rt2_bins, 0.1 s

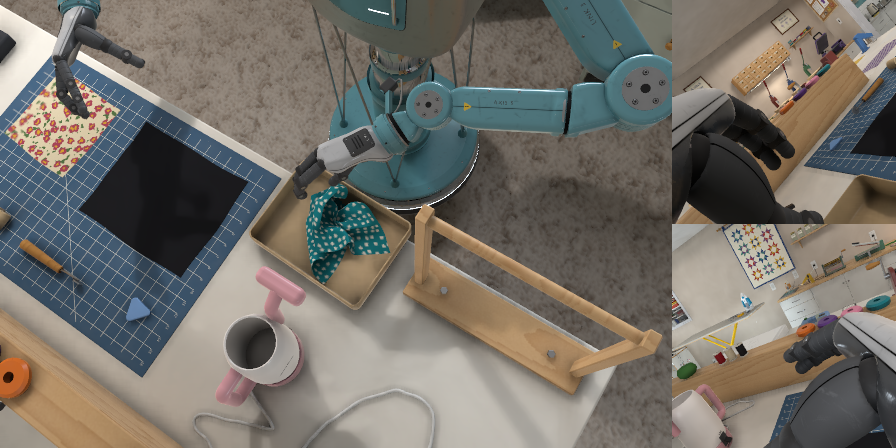R 539 -201 256, 18 93 -31, 98 -15 11, 96, tips 15 -12 123, 21 106 124, 4 106 125. L 482 149 154, 48 -29 -83, -72 42 -56, 50, tips 15 -14 124, 21 -79 126, 4 -80 125. Camera 724 472 1088, -20 -26 -94, -54 83 -12

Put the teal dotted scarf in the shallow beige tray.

1 128 128 128 128 128 128 0 128 128 128 128 128 128 128 128 128 128 128 128 128 128 128 121 128 128 128 128 128 128 128 128 128
